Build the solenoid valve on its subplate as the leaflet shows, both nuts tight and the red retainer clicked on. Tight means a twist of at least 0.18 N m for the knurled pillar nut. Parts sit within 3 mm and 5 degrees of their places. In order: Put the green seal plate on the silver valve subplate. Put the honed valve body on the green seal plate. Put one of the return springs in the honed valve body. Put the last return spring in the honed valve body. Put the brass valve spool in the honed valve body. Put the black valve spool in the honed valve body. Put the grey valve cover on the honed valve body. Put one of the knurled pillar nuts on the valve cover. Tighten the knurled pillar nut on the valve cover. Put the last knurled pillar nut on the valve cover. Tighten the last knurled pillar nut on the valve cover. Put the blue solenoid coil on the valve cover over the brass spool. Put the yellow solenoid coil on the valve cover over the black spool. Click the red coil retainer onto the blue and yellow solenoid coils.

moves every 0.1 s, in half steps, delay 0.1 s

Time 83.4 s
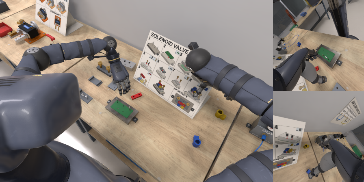C552 R570635352500600500600500507096t515488623i521606624m504606625r487607622l472604602e584579280 L473673394497600499452500587076t515498624i521408626m504408625r488407622l473408608e399611380

L498498528502464498500
L498498528502464500500
L500498528500464500500
L500500530500464498500e482496497
L500502530500464498500e482492497
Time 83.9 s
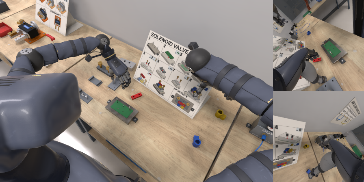C552 R570635352500600500600500507096t515488623i521606624m504606625r487607622l472604602e584579280 L472672402498600498425500566076t515498624i521408626m504408625r488407622l473408608e393612379

L500500532502462500500
L500500532502462500500
L502500532500464500500
L504502534500464500500
L506504536502464500500
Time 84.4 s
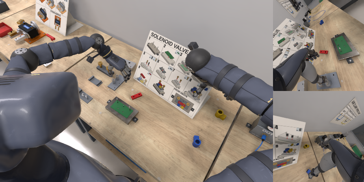C552 R570635352500600500600500507096t515488623i521606624m504606625r487607622l472604602e584579281 L472673411499600497406500535076t515498624i521408626m504408625r488407622l473408608e389611378

L505504538502464500500
L505504538502464498500e498490500
L505506540502464498500
L507506541502462500500
L507508541500462500500
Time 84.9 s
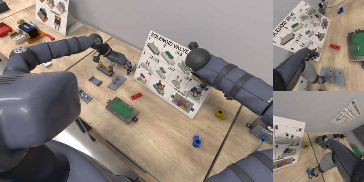C552 R570635352500600500600500507096t515488623i521606624m504606625r487607622l472604602e584579281 L474674423500600498400500497076t515498624i521408626m504408625r488407622l473408608e390609378

L507506543500464500500
L509506543502464500500
L509506543502464500500
L507506543502464500500e524482506
L507506543502464500500e526484506
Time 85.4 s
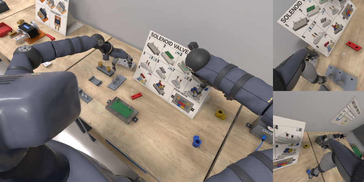C552 R570635352500600500600500507096t515488623i521606624m504606625r487607622l472604602e584579281 L476676433500600498406500466076t515498624i521408626m504408625r488407622l473408608e393608379

L507506543502464500500e530488506
L507508543502462502500
L509504543502462500500
L509508541502464500500
L507508543502464500500
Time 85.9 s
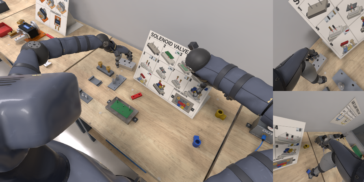C552 R570635352500600500600500507096t515488623i521606624m504606625r487607622l472604602e584579280 L478678446501600499426500433076t515498624i521408626m504408625r488407622l473408608e404605381

L507508543500464500500
L507510539500466500500
L508516531502472502500
L505522520502482502500
L501526510502492500500
